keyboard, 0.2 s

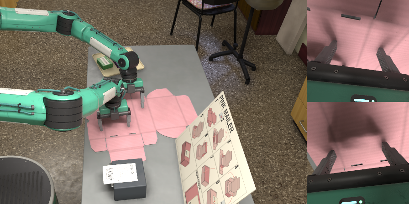R -109 1030 1016, 3 100 1, 98 -4 22, 103. L -48 1029 1140, 8 94 -34, 98 0 22, 90. Base. Camera 1847, 3 66 75, 100 -5 0

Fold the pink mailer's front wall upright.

R> a22 s5 L> a21 f1 s5
